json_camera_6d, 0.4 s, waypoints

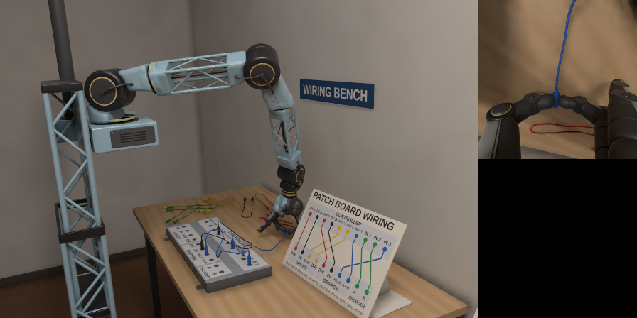R 197 301 1771, -2 91 42, -89 -21 41, 5, tips 0 -17 158, 30 105 172, 0 11 159, -30 95 176. Base. Camera 765, -5 -97 -24
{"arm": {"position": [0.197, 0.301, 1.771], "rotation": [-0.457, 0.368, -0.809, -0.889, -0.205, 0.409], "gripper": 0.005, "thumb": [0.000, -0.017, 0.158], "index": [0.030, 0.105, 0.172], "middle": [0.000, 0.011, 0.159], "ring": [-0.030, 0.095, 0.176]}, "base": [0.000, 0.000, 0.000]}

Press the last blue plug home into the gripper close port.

{"arm": {"position": [0.187, 0.311, 1.788], "rotation": [-0.468, 0.360, -0.807, -0.883, -0.208, 0.420], "gripper": 0.001, "thumb": [0.000, -0.008, 0.153], "index": [0.030, 0.108, 0.170], "middle": [0.000, -0.001, 0.152], "ring": [-0.030, 0.095, 0.176]}, "base": [0.000, 0.000, 0.001]}
